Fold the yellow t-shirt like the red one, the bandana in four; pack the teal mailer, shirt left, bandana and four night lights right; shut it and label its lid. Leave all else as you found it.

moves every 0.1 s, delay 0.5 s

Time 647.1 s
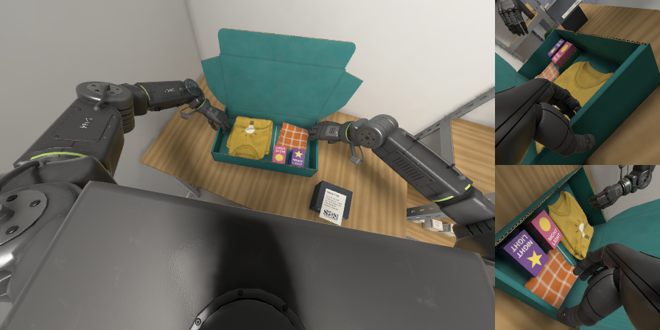C565 R570631336523591535408509537049t512509604i518570605m503570605r490570602l477572592e619583250 L469654364504600499406504533028t513481605i518440605m504440605r490439602l476438592e422571318

R513494505496509514500t500501500 L498482501493487494500t500501500m500499500r500499500l500499500
R514493506496509516500 L497481502492485493500
R515492506496510517500 L496481503491484492500t500501500i500499500m500499500r500499500
R517492507496511519500 L495482503490482491500
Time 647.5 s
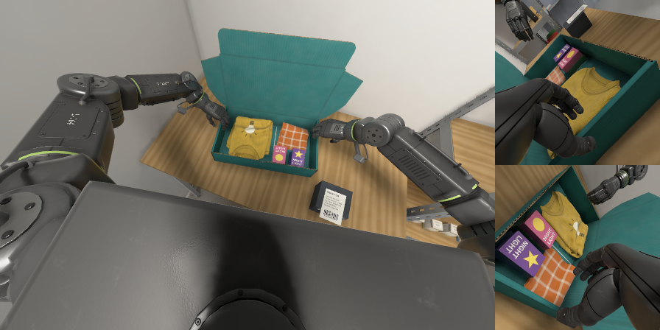C565 R571630337518593533409504541049t512509604i518570605m503570605r490570602l477571592e620582249 L469647364504600498405505532033t513484605i518437605m504437605r490437602l477435592e418566318

R517492507495512520500 L494483504489481491500t500501500i500499500r500499500l500499500
R517492508495513520500 L493485505489481491500
R517492508495513520500 L493486506489481491500t500501500i500499500m500499500
R517492508495513520500 L492487507490481490500
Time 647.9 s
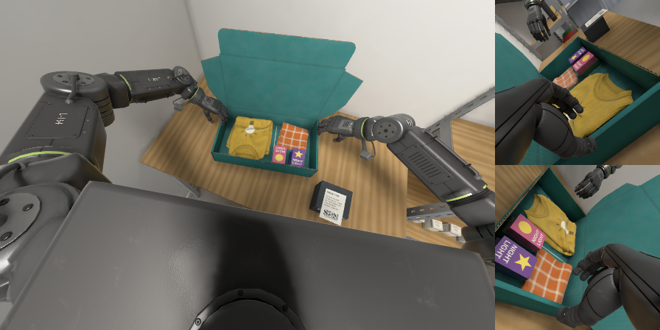C565 R575628339505596527414490550048t512509605i518570605m503570605r490570602l477571592e620581248 L469640365511599492402512518036t513485605i518436605m504436605r490436602l477434592e414564316

R516493508495512520500i500499500m500499500 L492488507490480490500t500501500r500499500l500499500
R516492508495512520500 L491490508490480491500
R515492509495512520500 L491491508489481491500t500501500i500499500m500499500
R515492509495513520500 L491491509489481491500
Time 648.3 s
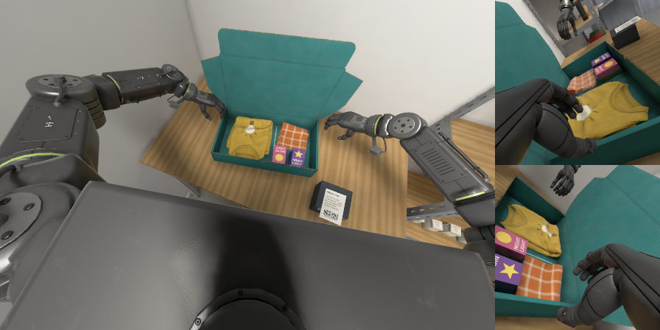C565 R580625341486597522426475562048t512509605i518570605m503570605r490570602l477571592e620582247 L468634366523596484403523495037t513486605i518435605m504435605r490435602l477433592e410564314

R514493510495513520500r500499500 L491491509490481490500t500501500r500499500l500499500
R513493510495513521500 L491491509490480491500
R513492510495512521500 L490491509490480491500t500501500i500499500m500499500
R513492509495512520500 L491491509489481491500
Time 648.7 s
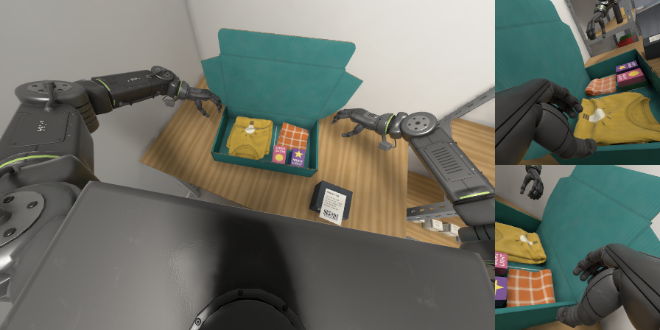C565 R585623344467592519443464574047t512509605i518569605m503569605r490570602l477571592e619584247 L465630369538590480410531471039t512487605i518435605m504435605r490434602l477432592e406565311

R512493510495512520500t500501500l500499500 L491491509490481490500t500501500i500499500r500499500l500499500
R511493510495513520500 L491490509490481490500
R510493511495513520500 L491490509490480491500t500501500i500499500
R510492511495513520500e496504505 L491488510489480491500
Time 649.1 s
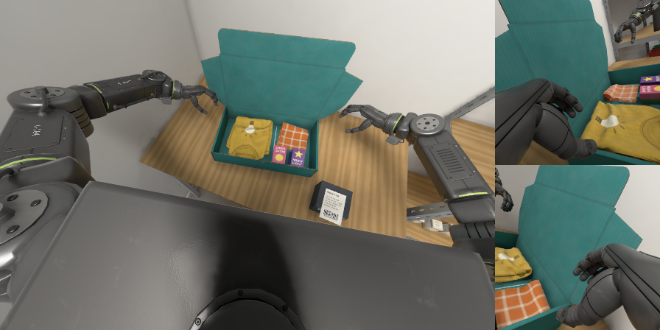C565 R590620348449583520464458583047t512509605i518569605m503569605r490570602l477571592e617587247 L463627372552583479423535448041t512487605i518434605m504434605r490434602l476432592e403566308

R510492511495513520500m500499500 L491486510489480491500
R510491513495513521500 L491485511490481491500
R511490514495513521500 L490483512490481491500
R511489516495512520500 L490482514490481490500
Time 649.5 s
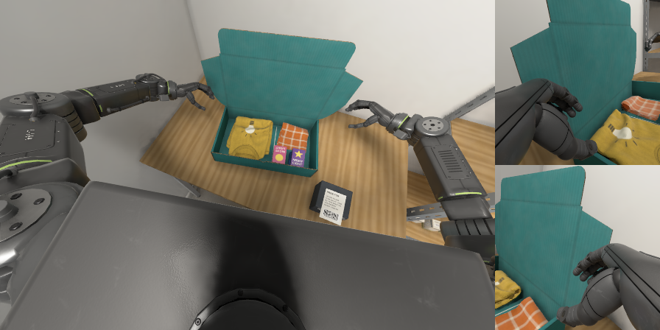C565 R593617352433570523486457589047t512510605i518569605m503569605r490569602l477570592e615589249 L460624376565574482440535428042t512488605i518433605m504433605r490433602l476431592e399567305

R510489516495512520500i500499500r500499500 L488481515490480490500
R510489517495513520500 L489481516490480490500
R509489516495513520500 L489481517489481491500
R509490514495513520500 L491482517489481491500
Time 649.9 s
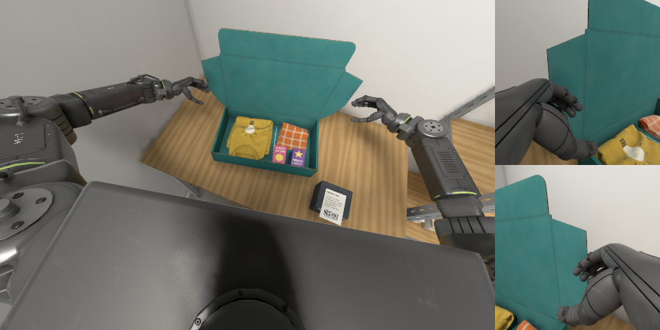C565 R597614356422555530509462592046t512510605i518569605m504568605r490569602l477570592e614591250 L458619380575565490462530412043t512489605i518432605m504433605r490433602l476430592e396566302

R507492512495512520500t500501500 L493484517490481491500
R506493509495512519500 L495487516490481491500
R504495507496511518500 L498490515491483492500
R502497504496510516500 L500493513492485493500
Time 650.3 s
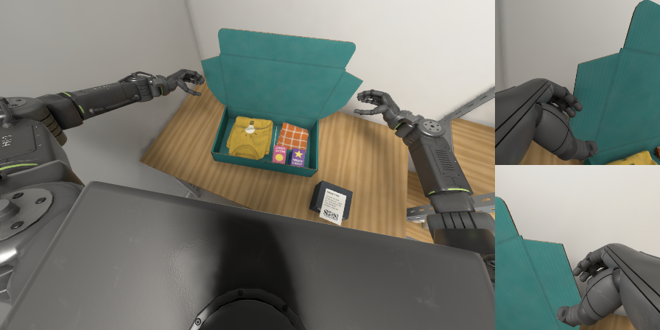C565 R600610362416538539530473591046t512510605i518568605m504568605r490569602l477570592e612592253 L454613385583556501486522403043t512489605i518432605m504433605r490433602l476430592e393564299

R497498503497507513500t500502500i500499500r500498500l500498500 L506496510494490495500t500497500i500501500m500501500r500501500l501501500
R489499504498501508500t500507500i500496500m500498500 L515497507496497497500t501492499i500504500m500502499
R480498507499496504500t500501500i500499500m500499500r500497500l500497500 L524498503499503499500t500499500i500501500m500501500r500502500l500502500
R472499509500493501500t500505500i500497500m500498500 L530499500500506500500t500495500i500503500m500502500
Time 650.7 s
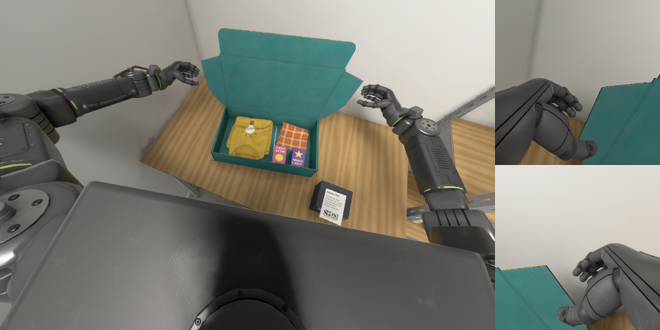C565 R603607367415521549548488587045t512511605i518568605m504568605r490568602l477570592e611593254 L452608392587547513510509401043t512489605i518432605m504433605r490433602l476430592e392562299

R470499510500494500500t500499500i500499500l500500499 L531499497500506500500t500502500i500501500l500502500
R472499508500495500500t500503500i500498500l500499500 L528499496500506500500t500501500
R478498506500496500500t500499500m500498500 L523499496r500501500
R485499503 L516499497500503500500
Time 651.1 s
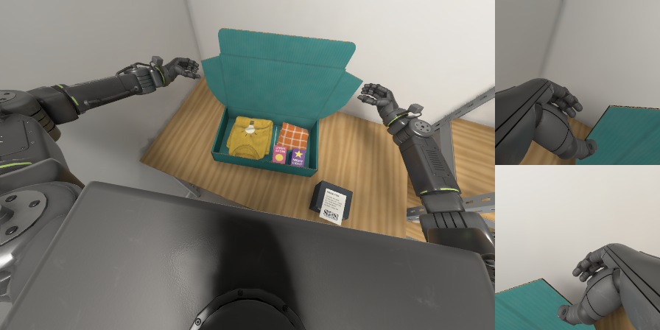C565 R603606369418510556556499583043t513512605i518567605m504568605r490568602l477569592e610594253 L453606396588543521523501403041t512487605i518433605m504433605r490433602l477431592e393561300

R491499501500498500500 L510499498
R495499500
hold
hold
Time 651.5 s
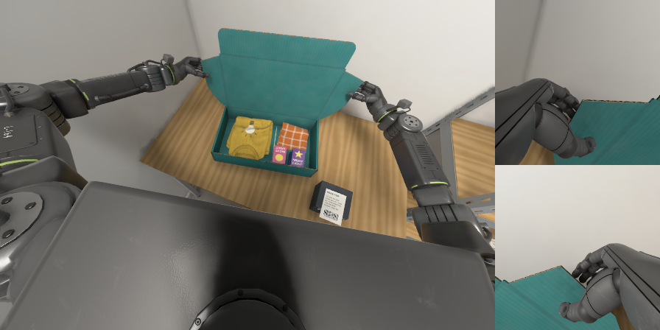C565 R593606373414509550550500587037t513515605i517564605m504566605r490565602l477567592e608595257 L463606396589542515516500401036t513485604i518436605m504436605r490434602l477433592e397561304

hold
R500500498501500500500t500502500i500498500m500498500r500498500l500499500 L500499498501500500500t500498500i500502500m500502500r500502500l500501500
Rt500505500i500495500m500495500r500495500l500496500 Lt500495500i500505500m500505500r500504500l500504500
Ri500495500r500495500 Lr500504500
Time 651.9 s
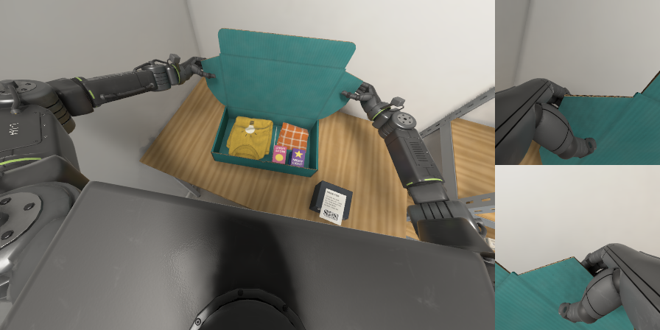C565 R589606374412509547548501588037t512515605i517564605m504564605r490565602l477566592e607595259 L468606396590542512514500401037t513485604i518436605m504436605r490435602l477434592e398561306

Rt500505500i500495500m500495500r500495500l500496500 Lt500496500i500505500m500505500r500504500l500504500
Rt500504500i500495500m500495500r500495500l500496500 Lt500496500i500504500m500505500r500504500l500504500
Rt500505500i500495500m500495500r500495500l500496500 Lt500496500i500505500m500505500r500504500l500504500
Rt500505500i500495500m500495500r499495500l500495500 Lt500496500i500505500m500505500r500504500l500505500
Rt500505500i500495500m500495500r499495500l500495500 Lt500496500i500505500m500505500r500504500l500505500
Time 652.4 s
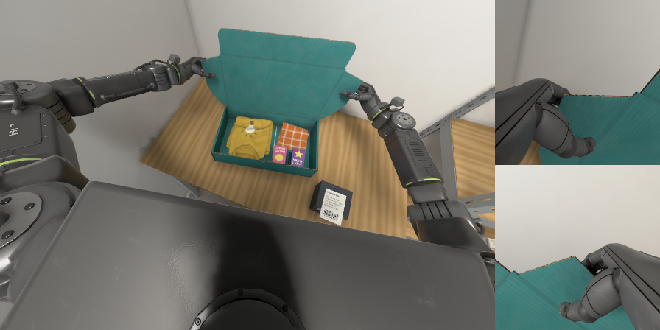C565 R589606374412509547547500588033t513517605i517562605m504562605r490563602l477565592e607595259 L468606395590542512514500401033t513484604i518438605m504438605r490437602l477435592e398561306

Rt500505500i500495500m500495500r500494500l500494500 Lt500496500i500505500m500505500r500504500l500505500
Rt500505500i500494500m500495500r500494500l501494500 Lt500496500i500505500m500505500r500504500l500506500
Rt500505500i500494500m500495500r500494500l501494500 Lt500496500i500505500m500505500r500504500l500506500
Rt500505500i500494500m500495500r500494500l500494500 Lt500496500i500505500m500505500r500504500l500501500
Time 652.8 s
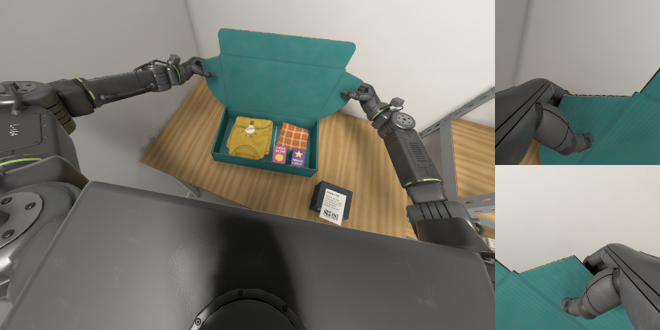C565 R589606374412508547547500588021t513522605i517555605m504556605r490557602l476559592e607595259 L468606395590542512514500401021t513478604i518444605m504444605r490442602l477440592e398561306

Rt500500499i500495500m500495500r500494500l500494500 Lt500495500i500505500m500505500r500504500
R499498499500500499500t500503499m500499500r500495499l500499499 L500499498500501499500t500495500i500505500m500505500r500504500
Rt501514495i500494497m500499498l501497499 Lt500497500m500501500r500504500
Rt503524490i499490494m500497497r501496498 Lt501492497i499504498m500503498r500508500l500502499
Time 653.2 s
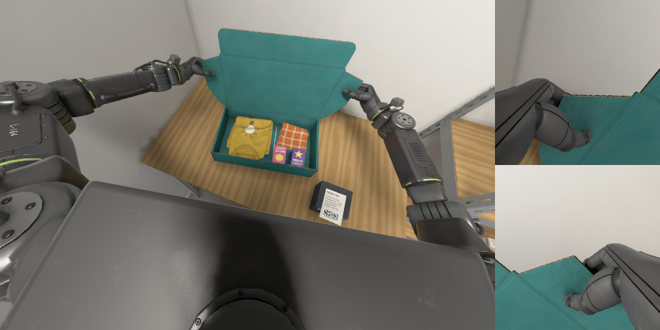C565 R589606374412508547547500588009t513528605i517549606m504550605r489550602l477552592e607595259 L468606395590542512514500401011t513474604i518450605m504450605r490447602l477446592e398561305

Rt504529487i499488494m500495497r501495498l500499500 L500499498500500500500t502483492i499508495m500505496r500502499
Rl500498500 L501499498500499500500t503474487i499512493m500508495r501505498
R500499498500503500500t504526488i500488494l501498499 L500499498500496500500r501505498
R500500497500507500500r502494497l501497499 L500499497500492500500t503476489r501505498
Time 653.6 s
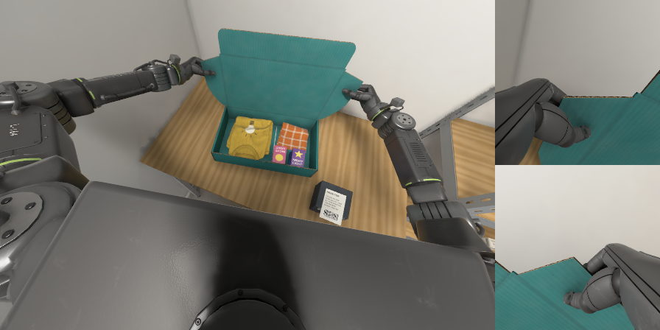C565 R589606374412509547547500588003t513528605i518543606m504544605r489543603l477547592e607595259 L468606395590542512513500401001t513470605i518456606m504455606r490452602l477447592e398561306

R500500496500512501500 L500499496500488500500i498511495
R499499495500516501500 L501499495500485500500
R498498495500519501500 L501499495500482500500
R497499494500520500500 L501499494500480500500
